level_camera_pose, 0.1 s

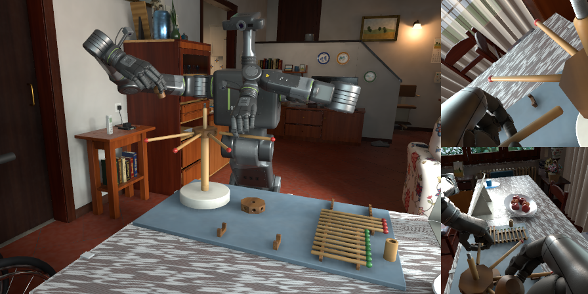R -201 67 1031, 52 76 38, 66 -8 -74, 29, tips 16 25 125, 24 70 125, 6 69 125, -10 43 56, -22 42 51. L 64 226 1011, 3 100 -1, 34 0 94, 0, tips 18 -36 106, 19 -56 107, 7 -45 62, -10 -43 56, -21 -40 52. Base. Camera 476, 0 24 97, 100 -1 0
R450517508552576538566492426029t500500500i500500500m500500500r500500500l500500500 L516557503503600499534500594000t500500500i500500500m500500500r500500500l500500500 B500500500

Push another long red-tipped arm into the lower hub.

R450517508552576538566492426015t501512497i499495498m500494498r500499500 L515556503504600499533500595000t501496498i501506497r500500499l500499500
